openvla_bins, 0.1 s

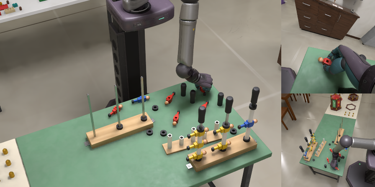R 306 -33 2148, -1 49 87, 99 -14 9, 9, tips 15 31 125, 16 66 126, 6 44 74, -10 40 67, -21 39 60. Base. Camera 1464, -4 -73 -68

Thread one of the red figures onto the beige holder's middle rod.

128 128 128 128 128 128 0 129 134 126 129 123 127 128 128 127 128 128 127 128 128 128 128 128 128
